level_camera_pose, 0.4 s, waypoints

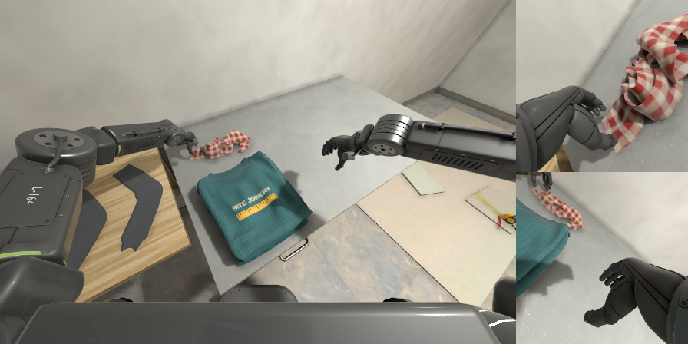R 239 418 375, 0 100 0, -31 0 95, 56, tips 12 5 104, 17 74 105, 3 73 105, -10 73 103, -23 75 92. L -293 550 563, 0 100 3, 5 3 -100, 43, tips 13 -12 105, 18 -67 106, 3 -68 105, -11 -68 102, -23 -69 92. Base. Head 0 52. Camera 1390, 0 79 61, 100 0 0
R560605344500600500469500595056t500500500i500500500m500500500r500500500l500500500 L427638391500600503505503400043t500500500i500500500m500500500r500500500l500500500 B500500500 E500500

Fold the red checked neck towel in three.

Rl501500500 L427644391500600503505503400043t500501499r500499500
